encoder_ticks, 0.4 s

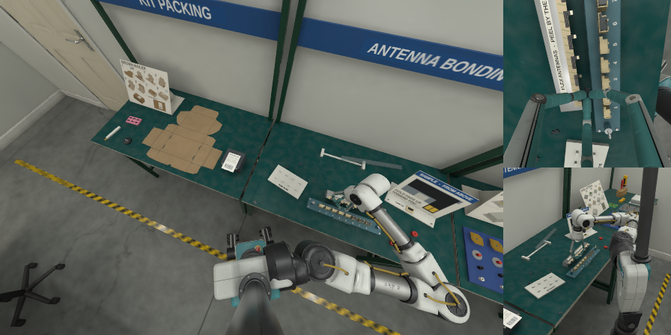R joints 103 120 -93 143 90 -92 -90, 263 -502 66, 3 2 -100, -40 92 1, 3, tips 0 -8 199, 8 5 199, -5 3 199. Torso joints 267. Base. Camera 127 -20 969, 41 -6 -91, -16 -99 -1
3219,3413,987,3675,3076,998,1020,3,0,-8,199,8,5,199,-5,3,199,267,0,0,2048

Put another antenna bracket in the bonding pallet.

3111,3510,1045,3692,3093,1057,860,0,0,-6,199,6,3,198,-4,2,199,268,0,0,2048
